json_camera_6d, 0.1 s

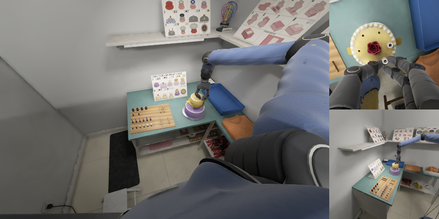R 340 -111 1011, 11 66 74, 99 2 -17, 3, tips 0 -13 176, 15 17 178, -15 8 177. Base. Camera 913, 0 -68 -73
{"arm": {"position": [0.340, -0.111, 1.011], "rotation": [0.123, -0.752, 0.648, 0.986, 0.018, -0.166], "gripper": 0.003, "thumb": [0.000, -0.013, 0.176], "index": [0.015, 0.017, 0.178], "middle": [-0.015, 0.008, 0.177]}, "base": [0.000, 0.000, 0.000]}

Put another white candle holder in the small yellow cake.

{"arm": {"position": [0.340, -0.108, 1.015], "rotation": [0.123, -0.752, 0.648, 0.986, 0.019, -0.166], "gripper": 0.000, "thumb": [0.000, -0.010, 0.176], "index": [0.015, 0.012, 0.177], "middle": [-0.015, 0.009, 0.177]}, "base": [0.000, 0.000, 0.000]}
